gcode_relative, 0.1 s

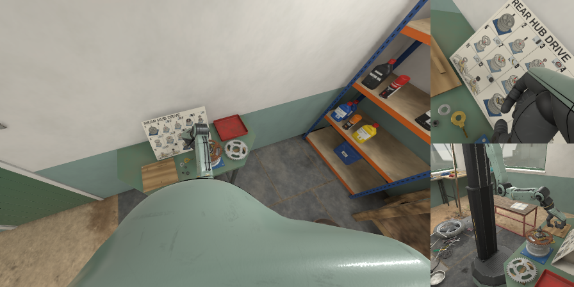R 633 15 158, -8 -5 -100, 86 50 -9, 4, tips 23 39 129, 24 73 131, 8 52 89, -14 48 80. Base. Head -14 58. Camera 97 -17 993, 52 -13 -84, -24 -97 0

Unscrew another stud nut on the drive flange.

G91 G1 X4.9 Y-7.6 Z4.3 A0.1 B0.2 C5.5 S4.4
